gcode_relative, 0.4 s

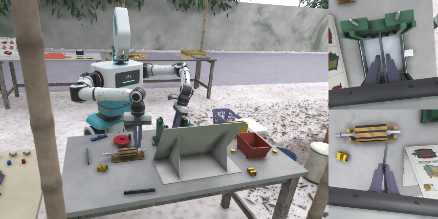R 561 -293 139, 1 0 -100, 69 73 1, 7. L 525 44 92, -11 -18 -98, -85 52 0, 16. Base. Camera 1319 -993 748, -60 71 -37, 75 66 5

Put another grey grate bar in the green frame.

T1 G91 G1 X-29.0 Y51.1 Z56.8 A-0.1 B0.0 C-2.6 S0.2
T2 G91 G1 X-0.5 Y0.2 Z25.6
